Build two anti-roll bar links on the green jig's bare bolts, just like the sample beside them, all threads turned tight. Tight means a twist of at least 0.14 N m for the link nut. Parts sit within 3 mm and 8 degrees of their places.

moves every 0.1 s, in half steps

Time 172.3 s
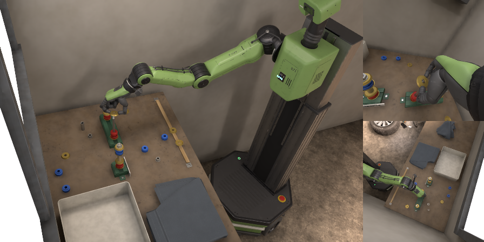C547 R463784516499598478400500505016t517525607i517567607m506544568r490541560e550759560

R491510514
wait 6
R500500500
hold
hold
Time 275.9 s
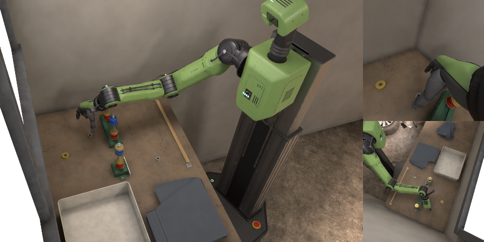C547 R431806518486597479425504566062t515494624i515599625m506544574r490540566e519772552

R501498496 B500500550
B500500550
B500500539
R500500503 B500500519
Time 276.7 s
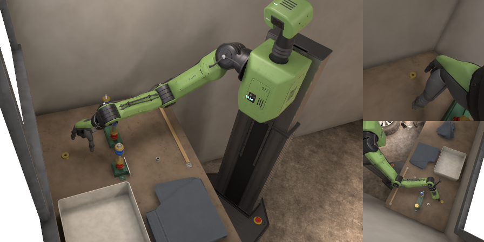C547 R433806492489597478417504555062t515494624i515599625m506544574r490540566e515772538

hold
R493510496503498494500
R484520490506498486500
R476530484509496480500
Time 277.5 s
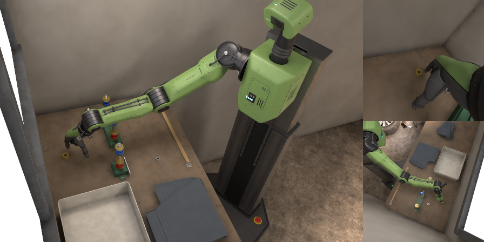C547 R428815488511598485415517549062t515494624i515599625m506544574r490540566e508763522

R487524490501490487500
R492516491501492493500
R496510496500494497500
R499504499
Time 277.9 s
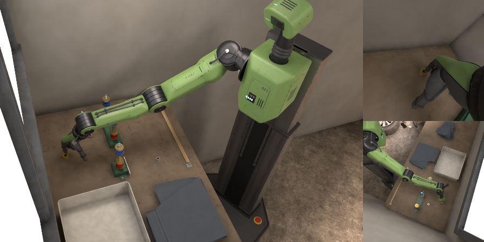C547 R426819486518597487413522544062t515494624i515599625m506544574r490540566e505757516

hold
hold
R499512501500496500500
R497520503500494500500
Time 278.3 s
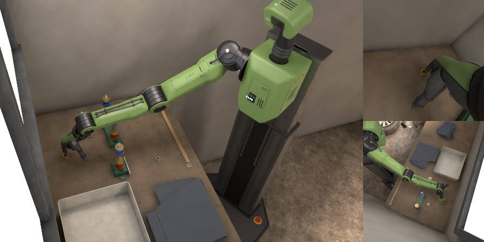C547 R426820486518597487413522543062t515494624i515599625m506544574r490540566e505757515

R499520501500494500500
R499512501
R500508500500498500500
R500504500
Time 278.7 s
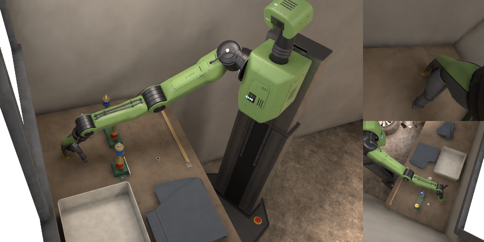C547 R425823487519597487411522541062t515494624i515599625m506544574r490540566e504756515

hold
R500502500
hold
hold
R511500489500498500500
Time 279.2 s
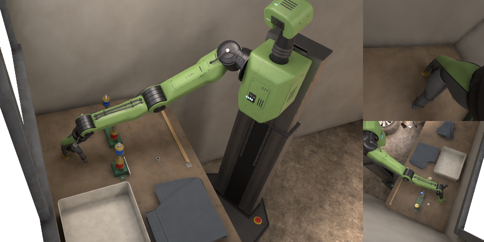C547 R425823486519597487411522541062t515494624i515600625m506544574r490540566e504756515

R523500475500494500500
R534502460500490500500i500499500
R543502452500484500500
R551502444501478499500
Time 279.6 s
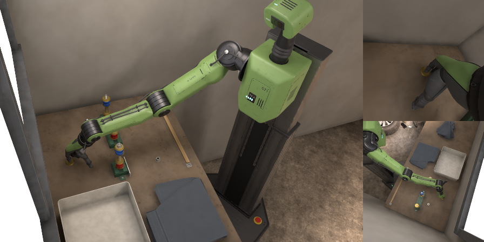C547 R433824479519598489408522533062t515494624i515599625m506544574r490540566e509762515

R557500438501474499500
R560500438499472499500
R562500441500470500500
R561502445500468500500
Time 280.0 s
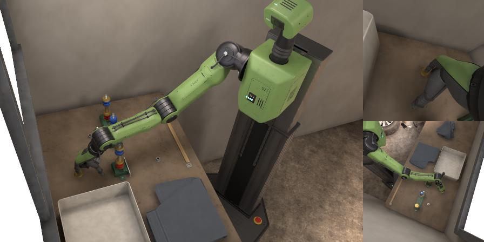C547 R446823467521597494403522513062t515494624i515599625m506544574r490540566e516770514

R561502448500468500500
R564502451500470500500
R565500455500470500500
R564500462501472499500
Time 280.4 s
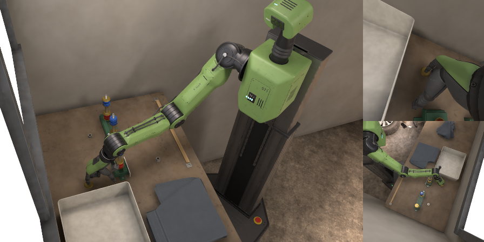C547 R459823458522598498403522491062t515494624i515599625m506544574r490540566e524776513

R562502472501476499500
R564502482500480500500
R565502492500482500500
R568500503500484500500i499500501
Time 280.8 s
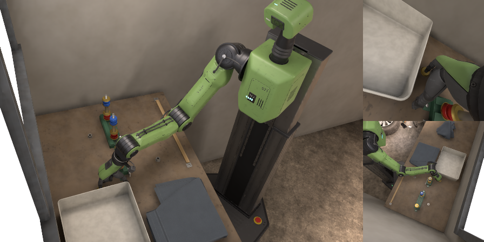C547 R471823456522598502405522477062t515494624i515599625m506544574r490540566e532781515

R571500512501486499500
R578502521501486499500
R582502529501486499500
R585502534500486500500
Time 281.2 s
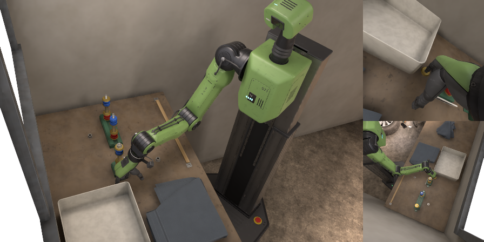C547 R487823461522598504408522467063t515494624i514600625m506544574r490540566e542788523

R583502536500486500500i501498501
R582502534501486499500
R581502536501486499500
R579502540501486499500
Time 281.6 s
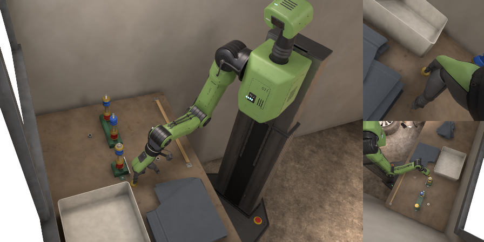C547 R504823469521598506412522458062t515494624i515598626m506544574r490540566e555792533

R578502544501486499500
R573502543501486499500
R569502541501486499500i500501500
R559502534501488499500
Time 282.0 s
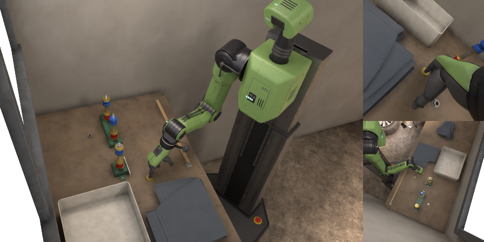C547 R518823479520598509417522449062t515494624i515599626m506544574r490540566e567794544

R548502528501490499500
R535502518500494500500
R525502514500496500500i500499500
R513502507501498499500
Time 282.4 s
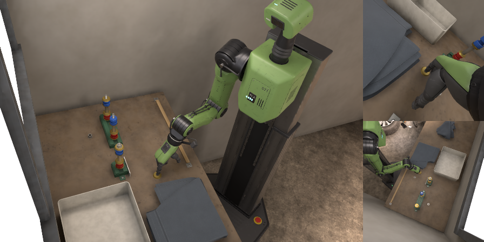C547 R525823483520598509419522446062t515494624i515600626m506544574r490540566e574793550

R504500501i500499499
R501496499
R501492499
R501486499
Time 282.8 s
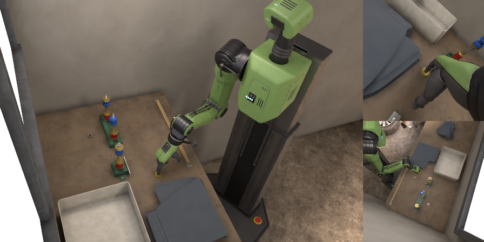C547 R525822483521597510419523446062t515494624i515599625m506544574r490540566e574793549

R501482499i500501501
hold
R499494499
hold
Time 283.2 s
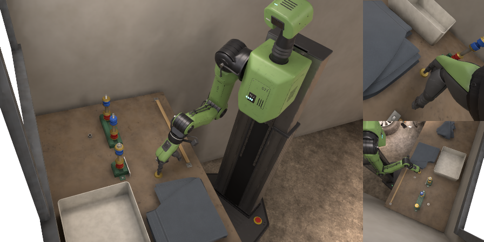C547 R525820483521597510419523446063t515494624i515600626m506544574r490540566e574793549

Ri500499500
R500500500500502500500
R501496499499506499500
R503490497494512497500
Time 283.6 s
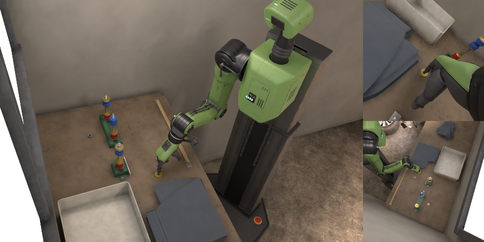C547 R525820483522597508418523448062t515494624i515599626m506544574r490540566e573793548

R503484494490520496500
R503480494489526494500
R504478493489528494500
R504478493489526494500
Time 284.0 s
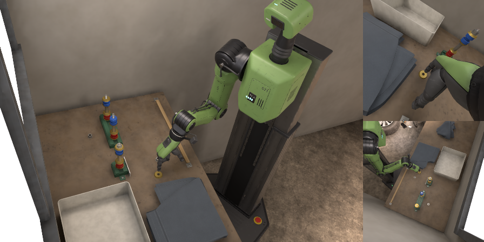C547 R526816481526597496410522461062t515494624i515599626m506544574r490540566e574793548

R506480494487524496500
R504484496489520497500
R503492497493512499500
hold
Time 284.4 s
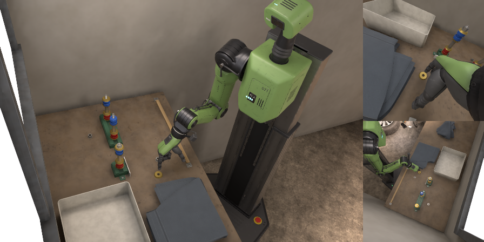C547 R527813480527595486407522471062t515494624i515599626m506544574r490540566e574793549

R500500500
hold
B499500500
B492500502
B480500504
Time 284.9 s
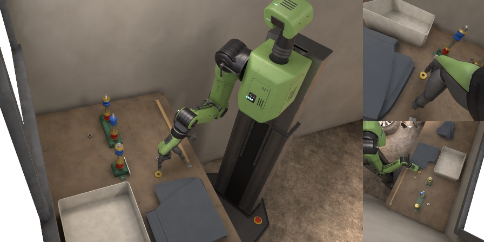C547 R527813480527595487407522471062t515494624i515599626m506544574r490540566e575793550

R503498503500500500500 B465500507
B452500510
B443499512
B438499513
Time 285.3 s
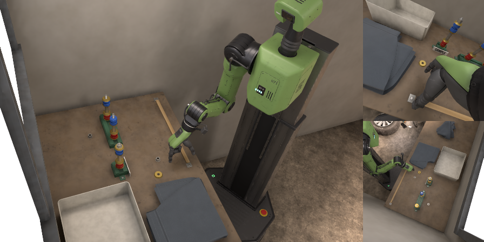C547 R540813492527595488408522468062t515494624i515599626m506544574r490540566e586793562

B437499512
B439499511
B445499510
B455500508
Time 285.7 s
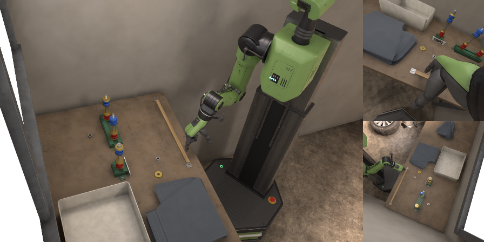C547 R557813509528595488409522465062t515494624i515599626m506544574r490540566e600793581

B469500505
B484500504
B495500508
B500500519
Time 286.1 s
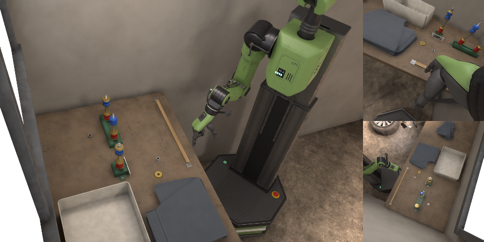C547 R563813515528595489409522464062t515494624i515599626m506544574r490540566e605793587

R499502496 B501500531
B501500533
B500500521
hold
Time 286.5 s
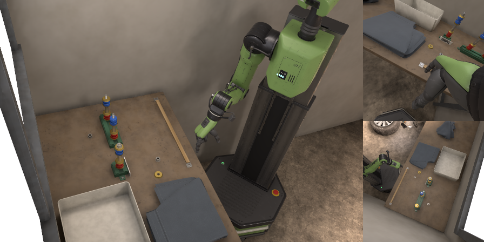C547 R566813507529595491413522457062t515494624i515599626m506544574r490540566e603793583

hold
hold
hold
hold
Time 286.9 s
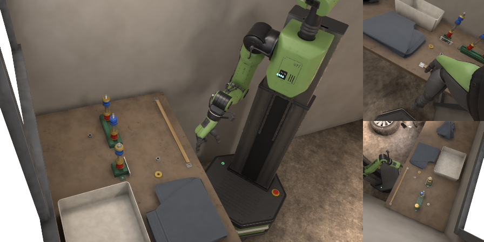C547 R566813508529595491413522457062t515494624i515599626m506544574r490540566e603793583

R482502487500504500500
R460506472500508503500
R439508456500512503500
R427510446500514503500
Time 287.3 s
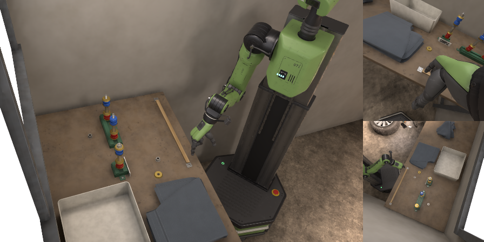C547 R559814502527596490410522461062t515494624i515599626m506544574r490540566e597794578

R420510442500516503500
R415510440499516501500
R415510440499518501500
R414510442499518501500
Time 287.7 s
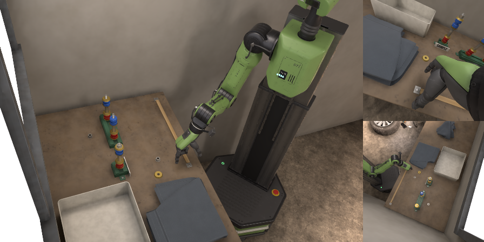C547 R543816490526596486406521472062t515494624i515599626m506544574r490540566e585792565

R424510449500516500500
R436512459499514499500
R455512472499510499500
R472508483501508499500
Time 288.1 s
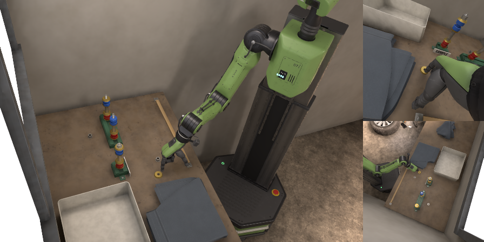C547 R529819480525595484404522481062t515494624i515599626m506544574r490540566e576789555

R484504493
R494502497500502500500
hold
R501500501
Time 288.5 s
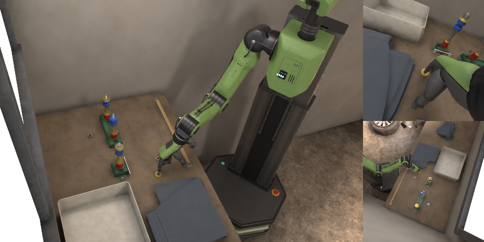C547 R528820479526595484404523483062t515494624i515599626m506544574r490540566e575788553

hold
hold
R499510501
R499518501
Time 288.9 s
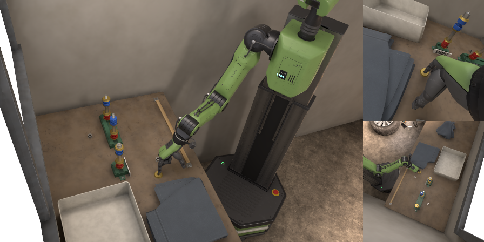C547 R527821479526595484404523483062t515494624i515599626m506544574r490540566e575788554

R499518501
R499510499
R499508499
R500506500
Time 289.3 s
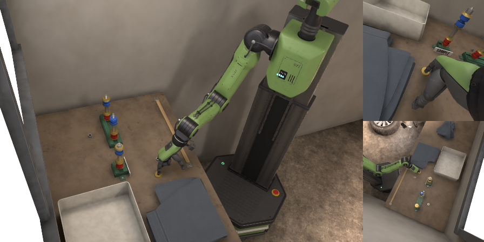C547 R527823479526595483404523483062t515494624i515599626m506544574r490540566e575788554

hold
hold
hold
hold
R514500503500494500500
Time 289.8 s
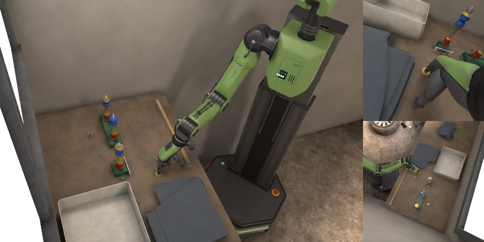C547 R527823479525595483404523483062t515494624i515599626m506544574r490540566e576788554

R531500509500490500500
R547500513500486500500
R555500516500484500500
R565500517500480500500
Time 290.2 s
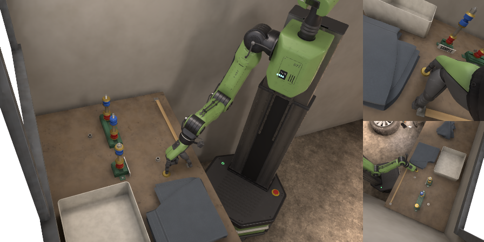C547 R537823482527595486406522473062t515494624i515599625m506544574r490540566e581791558

R571500520500478500500
R571500520500478500500
R565500517501478499500
R558502510501480499500
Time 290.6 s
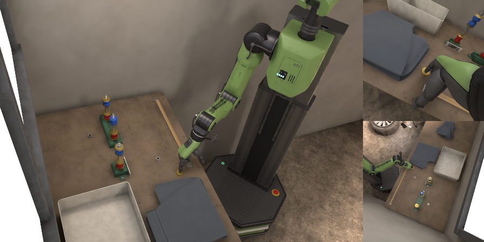C547 R550823487529595491412522458062t515494624i515599625m506544574r490540566e591793564

R552502507500480500500
R549500510500480500500
R551500514500482500500
R554500517501480499500
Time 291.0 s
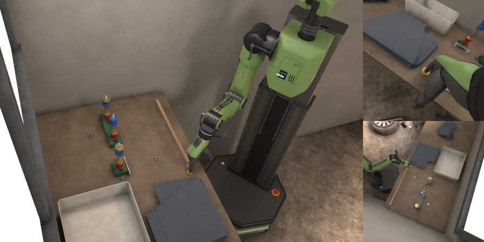C547 R561823490530595495418522447062t515494624i515599625m506544574r490540566e599794567

R558500519500480500500
R555500519500480500500
R545500517500484500500
R532500513501488499500
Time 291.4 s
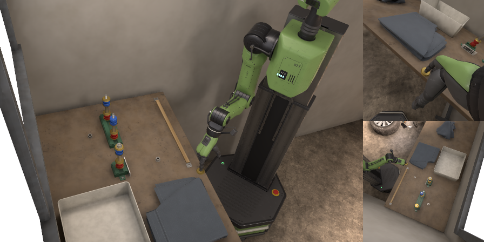C547 R571823494530595499426522436062t515494624i515599625m506544574r490540566e609794571

R523500509501492499500
R513502504
R504500501
R501496499
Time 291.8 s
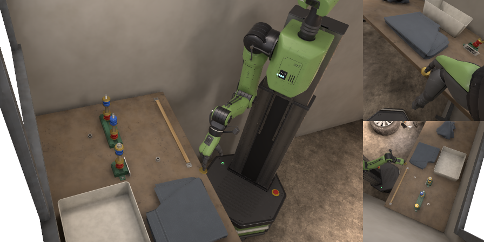C547 R573823495530595500428523435062t515494624i515599625m506544574r490540566e611794572

R501490499
R501486499
R500482500
R500488500
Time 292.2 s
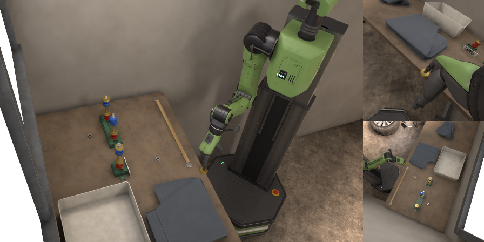C547 R573820495531595500428523434062t515494624i515599625m506544574r490540566e611794571

hold
hold
R493498493491500506500t500504500i500496500
R486498486484502510500t500510499i500489497
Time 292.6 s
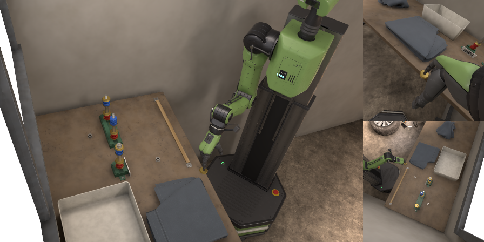C547 R572820494528596496427519434059t515496625i515597626m506544574r490540566e611794571

R477504480477506514500t500512495i500489495
R472514474473508515500t500511490i500488488
R470524473475508514500t501512483i501488484
R473530473479506513500t501510486i501489487
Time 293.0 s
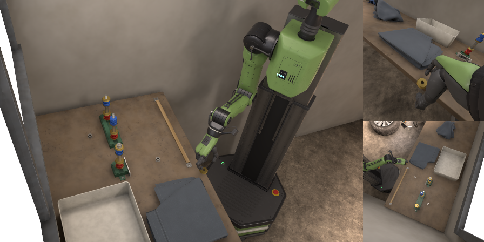C547 R566823488518596479423500436034t516513612i516579611m506544574r490540566e612794576

R480526480483504508500t499505497i500499500
R489518486489502506500t500510498i501493499m500500498r500500498
R494508494t500503498i500499498m500499500r500499500
Rt500507496i501493495m500500499r500500499
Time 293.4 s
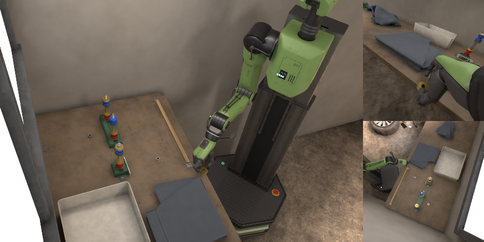C547 R564826485515595472422493437023t516521608i516573608m506543573r490540565e612793577

Rt500498498i500502498m500500501r500500501
R500500500i500502500
hold
hold
R500512500
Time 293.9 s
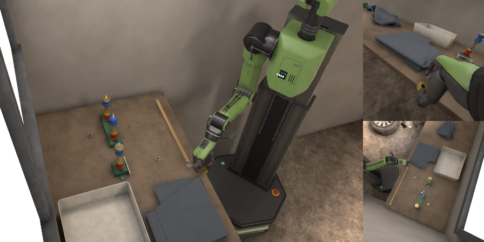C547 R564827485515595472422493437025t516519607i516575607m506544574r490540566e612793577

R500524503
R499526504
R499520504500500500500
R500512503
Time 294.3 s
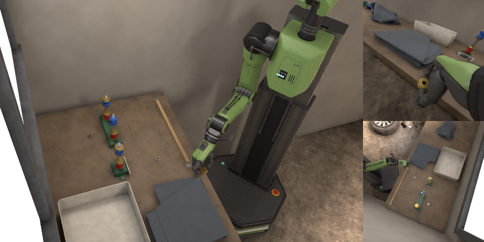C547 R564831485514595472422493437026t516519607i516575607m506544574r490540566e612793578

hold
hold
Rt501504500i500496500
Rt501505500i500495500
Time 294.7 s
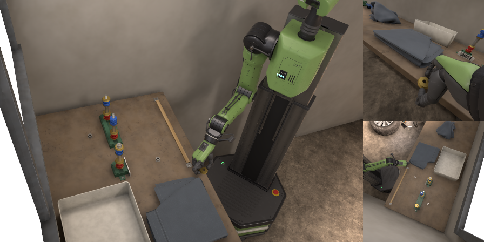C547 R564832486514595472422493437023t516520607i516574607m506544574r490540566e612793579

hold
Ri500495501
Ri501496501
Rt500502500
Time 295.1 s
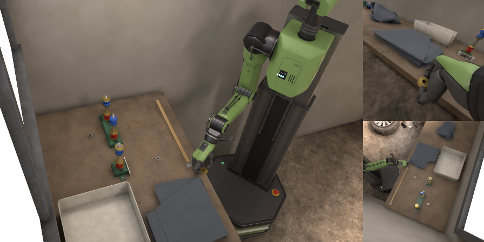C547 R564831486514595472422493437018t517523607i517569608m506544574r490540566e612793579

Rt499500499i500499499
Rt500501499i500499499m500500498r500500498
Rt500503499i500497499m500500497r500500497
Rm500500497
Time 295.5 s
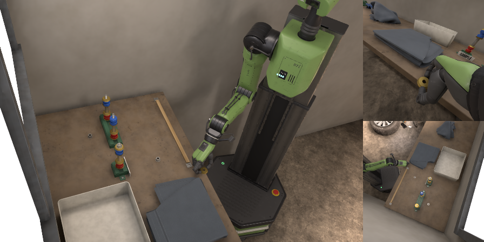C547 R564832486514595472422493437018t517523607i517569608m506544572r490540564e612793579

Rm500500497r500500497
R504500501t500502499m500500497
R510500504r500501498
R514502506500498500500
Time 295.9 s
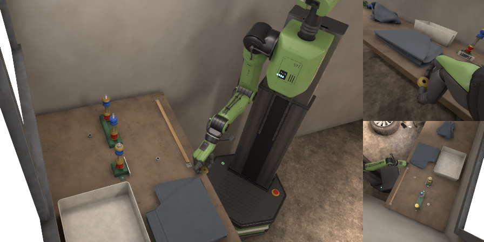C547 R565831486514595472422493437018t517524606i517569608m506544569r490541561e613793579

R514502506499498501500
R508504503499496504500
R504506501497494508500
R500508500494494511500
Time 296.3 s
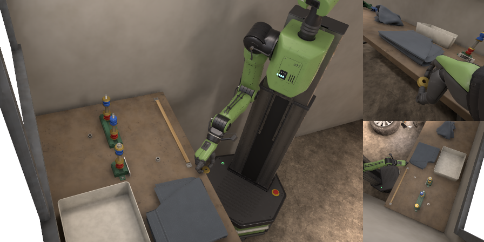C547 R566832487511595471425489435018t518524606i517569608m506544568r490541561e615793581

R500508500494494511500
R500510500496494510500
R500510500497496508500
hold
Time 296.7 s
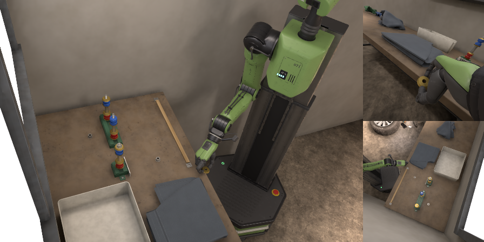C547 R566832487505594467428481433018t518524606i517569607m506544568r490541561e617792583

hold
hold
R499502499501500499500t499504499i501495499m500500499r500500499
R499500499503502497500m500500497r500501497
R499498499501502496500
